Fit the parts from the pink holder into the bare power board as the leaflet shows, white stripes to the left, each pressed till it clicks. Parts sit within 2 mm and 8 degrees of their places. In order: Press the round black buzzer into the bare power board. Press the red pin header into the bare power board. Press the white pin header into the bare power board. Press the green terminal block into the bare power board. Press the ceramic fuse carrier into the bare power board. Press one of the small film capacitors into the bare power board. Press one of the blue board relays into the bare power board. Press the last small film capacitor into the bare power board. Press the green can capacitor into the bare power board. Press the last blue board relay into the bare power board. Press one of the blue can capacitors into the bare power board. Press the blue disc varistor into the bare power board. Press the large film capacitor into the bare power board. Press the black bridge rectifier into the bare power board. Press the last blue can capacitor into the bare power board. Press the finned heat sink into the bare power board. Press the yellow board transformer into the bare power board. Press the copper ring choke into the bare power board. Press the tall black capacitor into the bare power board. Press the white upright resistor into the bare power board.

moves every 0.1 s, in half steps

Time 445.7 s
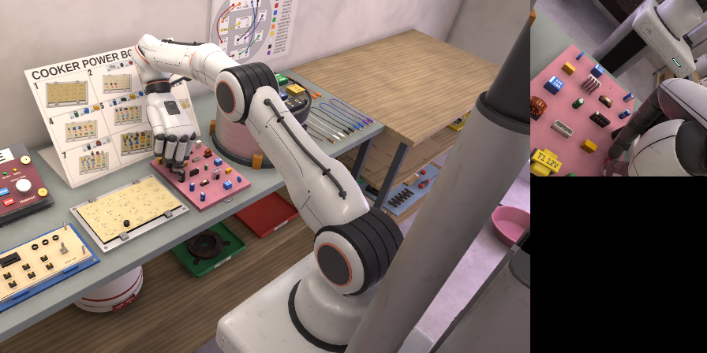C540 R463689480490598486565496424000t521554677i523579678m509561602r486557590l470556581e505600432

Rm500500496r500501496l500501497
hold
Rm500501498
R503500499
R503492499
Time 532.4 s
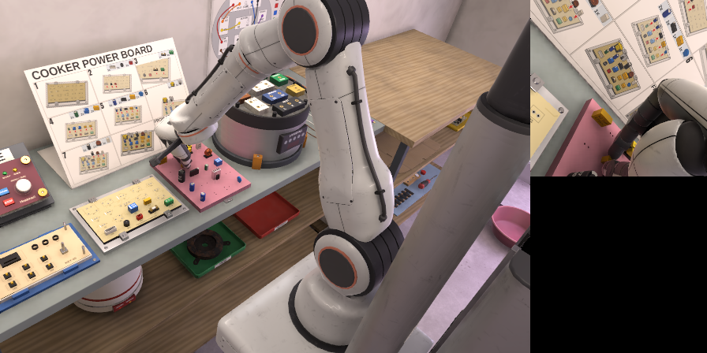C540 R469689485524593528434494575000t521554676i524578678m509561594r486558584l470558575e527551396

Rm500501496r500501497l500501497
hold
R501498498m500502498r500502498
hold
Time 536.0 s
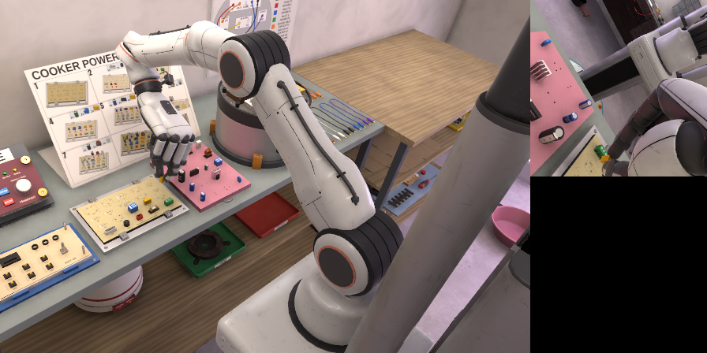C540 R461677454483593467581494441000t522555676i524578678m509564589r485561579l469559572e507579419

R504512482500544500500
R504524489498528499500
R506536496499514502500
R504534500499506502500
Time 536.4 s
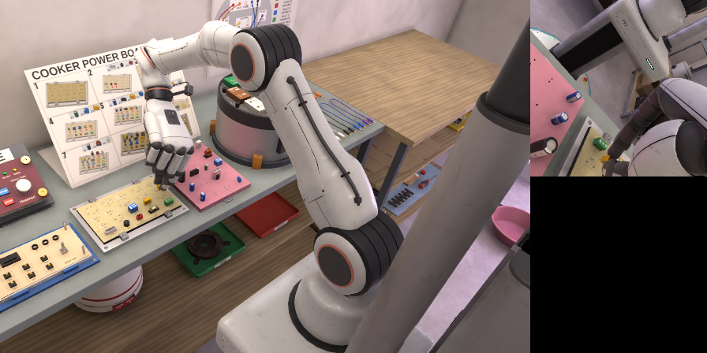C540 R460682452476593472565494424000t522555676i524578678m509564589r485561579l469559572e510577420

R504522501500502500500
hold
hold
R503498499
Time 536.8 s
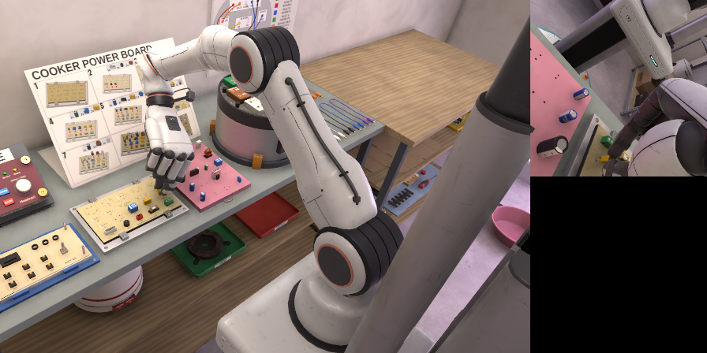C540 R460685452475593472565494424000t522555676i524578678m509564589r485561579l469559572e510578421

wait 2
R501500498
R501502498
R501504498
R501504498
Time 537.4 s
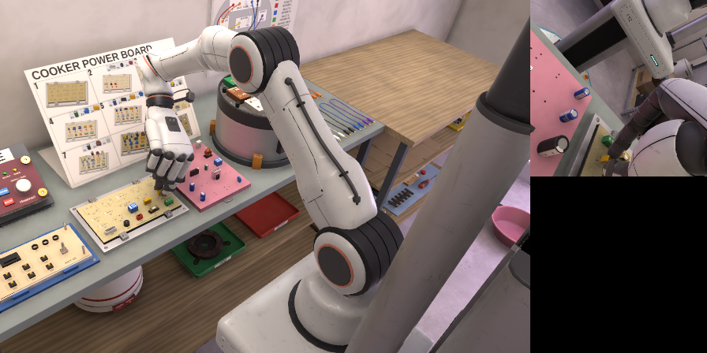C540 R460686452475593472565494424000t522555676i524578678m509564589r485561579l469559572e510578421

R503504499
R503504499
hold
R502502501
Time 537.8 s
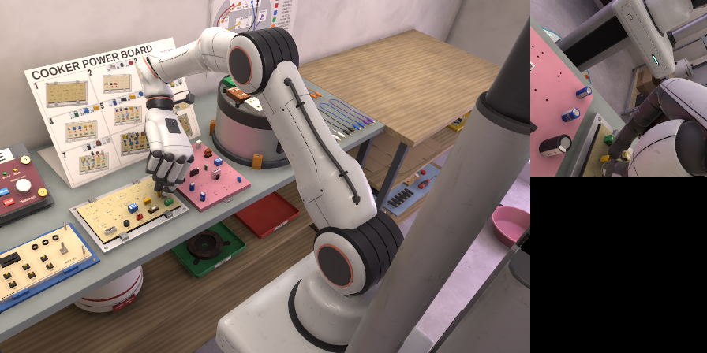C540 R460687452475593472565494424000t522555676i524578678m509564589r485561579l469559572e510579421

hold
hold
R501498498
hold
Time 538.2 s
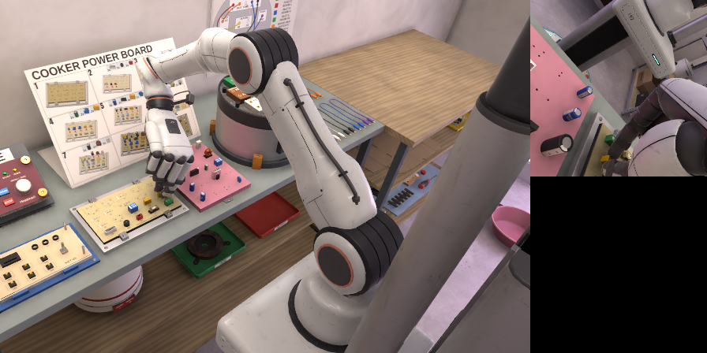C540 R460687452475593472565494424000t522555676i524578678m509564589r485561579l469559572e510579422

hold
R503502499t503516495i501485495
R503506499500498500500
R502508501
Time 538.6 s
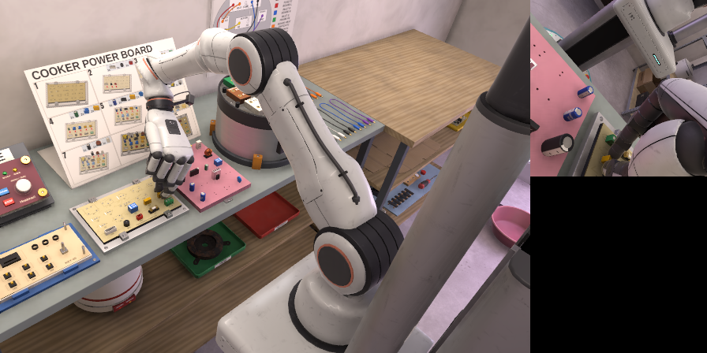C540 R460687452476593472565494424000t522555676i523579678m509564589r485561579l469559572e510579422

R501510498
R501514498
R501516498
R501516498
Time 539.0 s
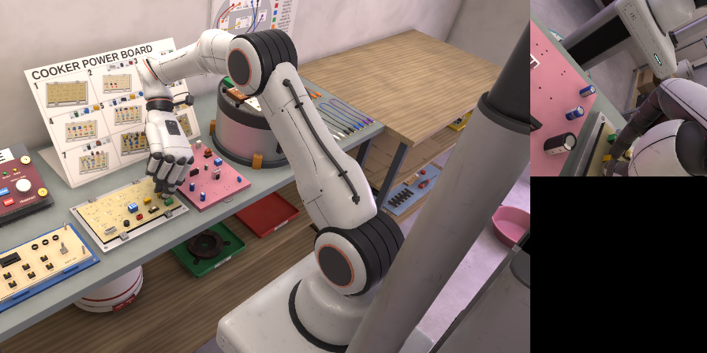C540 R460688452476593472565494424000t521556676i523579678m509564589r485561579l469559572e509580422

R501514496t502514495i503484494
R501506496
R501500496500500500500
R501498498
R501500498
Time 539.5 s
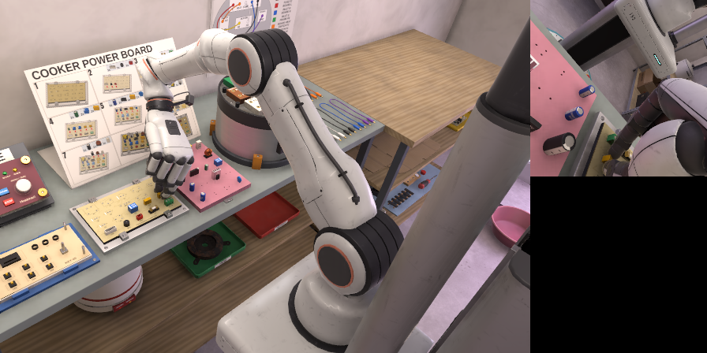C540 R460688452475593472565494424000t521555676i523579678m509564589r485561579l469559572e509580422

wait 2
R501498498t501511497i502488496
R501496498t501508498i501491497
R501494498t501506498i501493497
R501492498t500504499i500495499
R501492498t500502500i500498500
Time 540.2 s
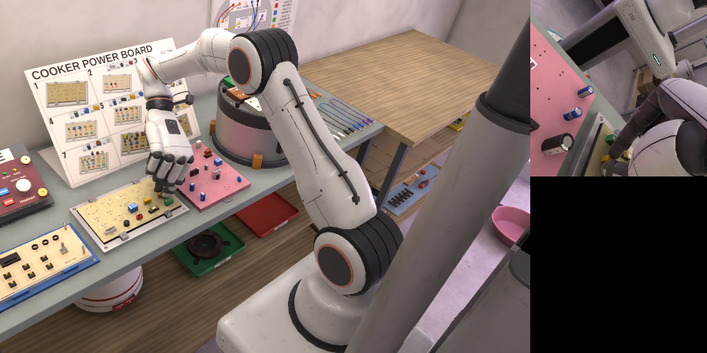C540 R460687452476593472565494424000t522555676i523579679m509564589r485561579l469559572e510579422

R501490498t499500500i500501500
R501484498t500498500i501502500
R503478499t500497500i500503500
R504468501500494500500t500495500i499505500m500498504r500500504l501498504
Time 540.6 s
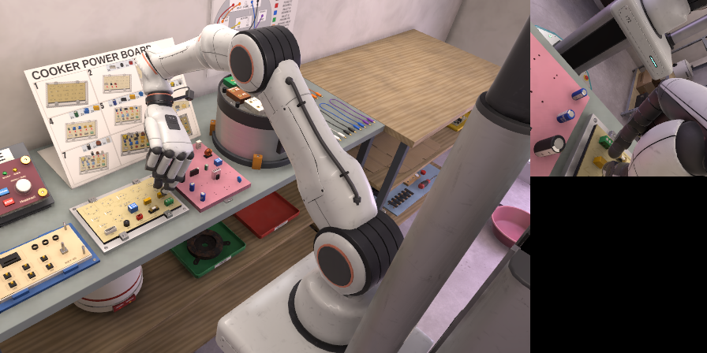C540 R460683452476593472566494425000t521553677i523581678m509564590r485561579l469559572e510578421

R506464507500484500500t500496500m500496506r500498505l500498504
R508474514500472500500t500497500m500499510r500497510l501497508
R511490521500458500500m500500506l500499505
R515500527500446500500t500499500m500500504r500500505l500500504
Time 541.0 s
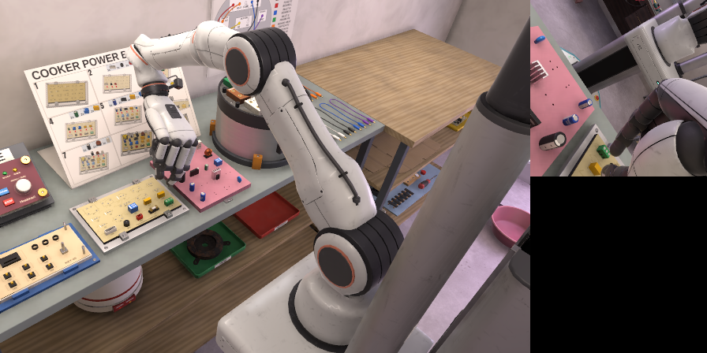C540 R463679455482593467582495443003t521549676i523585678m509561599r486558590l469556580e508579420

R519500530501438498500m500500503r500500503l501500502
R520502531501436498500m500500503r500500503l501500502
R519502530501436498500m500500503l501500502
R519502529501436498500m500500503r500499502l500500502
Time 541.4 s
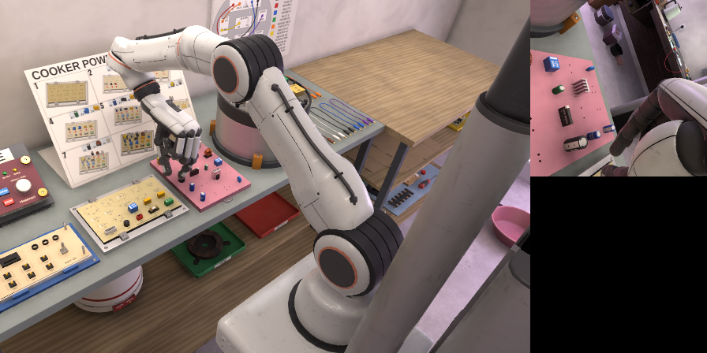C540 R467679462500592462599495488003t521549676i523585678m509561603r486558593l469556583e503582418

R519498529503434499500m499501503
R521498529503434499500l501499501
R521498529503436499500
R519500529503434499500
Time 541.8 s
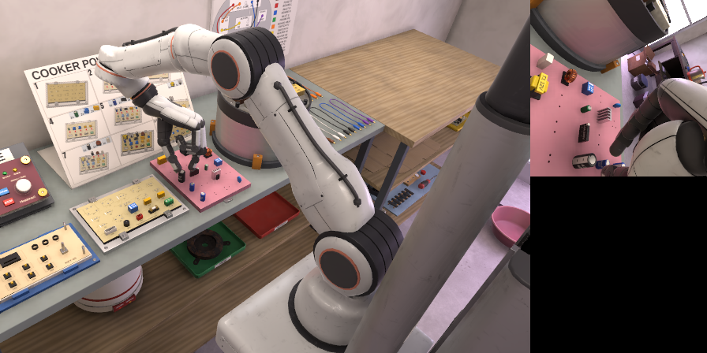C540 R472679469517592466593495536003t521549676i523585678m508562605r486557594l470555584e503577413

R520498527503436499500
R520498527503434499500
R522498527504436501500
R522498526504434501500
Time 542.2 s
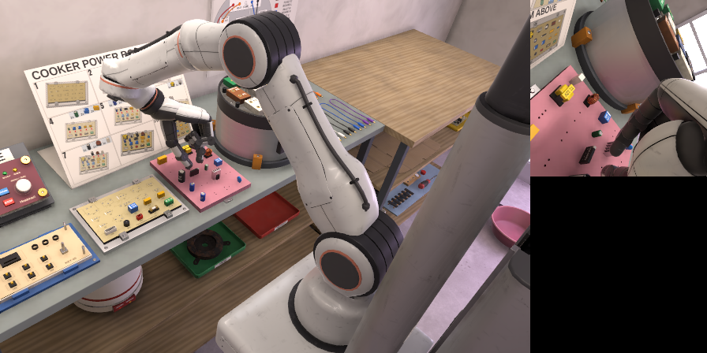C540 R477679476531593479566495575003t521549676i523585678m508562605r486557594l470555584e507567406

R522498526504434501500
R523498524502438501500
R523500524502440501500
R521500518504446501500
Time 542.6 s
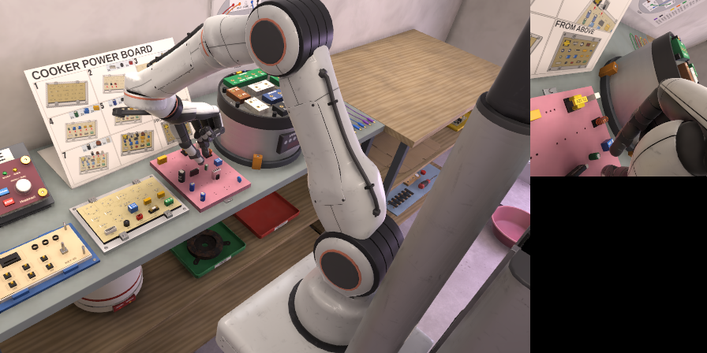C540 R482679482538592495525495597003t521549676i523585678m508562605r486557594l470555584e516557399

R517502513503458503500
R512512509501474503500
R507522505502486501500
R504524501502494501500
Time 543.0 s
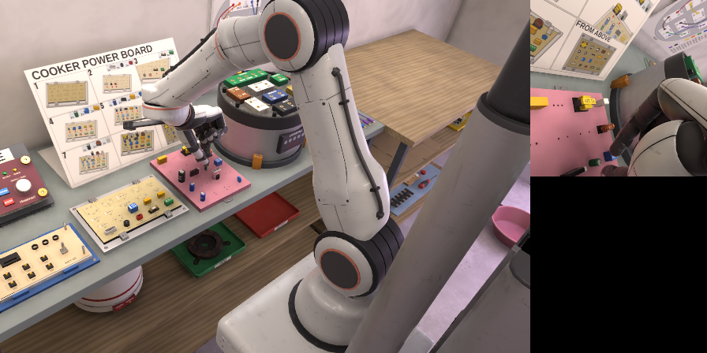C540 R484682484538593502507494600003t521549676i523585678m508562605r486557594l470555584e521554397

R501518498
hold
hold
R503498499
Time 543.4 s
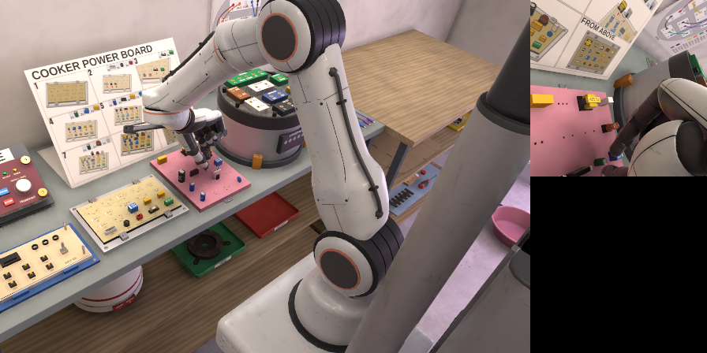C540 R484684484537593503507494600003t521549676i523585678m508562605r486557594l470555584e520555398

hold
R503500499
R502502501
R501508503
R501514503
